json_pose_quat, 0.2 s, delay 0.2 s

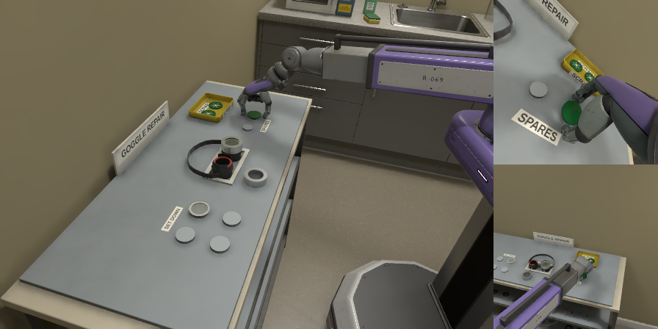R 651 -332 869, 0 0 -100, 96 -26 0, 57, tips 15 11 122, 24 83 123, 6 83 122, -8 31 78, -18 32 70. Base. Camera 686 752 1467, -2 -80 -60, -100 -2 5
{"arm": {"position": [0.651, -0.332, 0.869], "rotation": [0.000, 0.795, 0.606, -0.001], "gripper": 0.057, "thumb": [0.015, 0.011, 0.122], "index": [0.024, 0.083, 0.123], "middle": [0.006, 0.083, 0.122], "ring": [-0.008, 0.031, 0.078], "little": [-0.018, 0.032, 0.070]}, "base": [0.000, 0.000, 0.000]}

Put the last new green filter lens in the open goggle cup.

{"arm": {"position": [0.651, -0.331, 0.868], "gripper": 0.044, "thumb": [0.015, 0.019, 0.122], "index": [0.024, 0.075, 0.123], "middle": [0.006, 0.075, 0.122], "little": [-0.018, 0.033, 0.070]}}
